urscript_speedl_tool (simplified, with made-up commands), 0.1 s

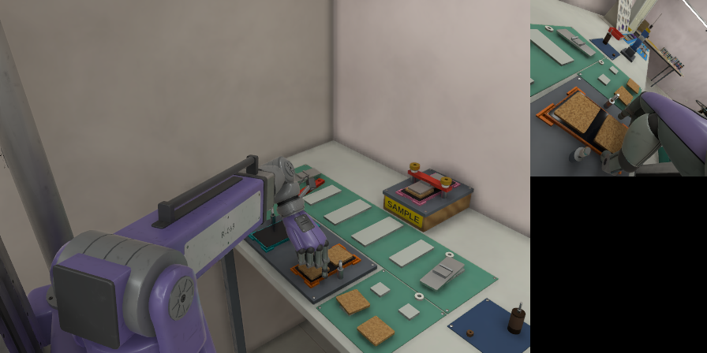R 64 733 848, 0 100 0, 55 0 -83, 37, tips 15 9 122, 15 86 123, 7 36 85, -9 31 78, -18 32 70. Base. Camera 766, -3 50 87, 100 7 0

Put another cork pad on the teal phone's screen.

speedl(in_tool([0.001, -0.009, -0.122, 0.00, 0.00, 0.00]), a=5)
rq_move(154)
set_thumb([0.000, 0.000, 0.000])
set_index([0.000, 0.000, 0.000])
set_middle([0.000, 0.000, 0.000])
set_ring([0.000, 0.000, 0.000])
set_little([0.000, 0.000, 0.000])
set_base([0.000, 0.000, 0.00])
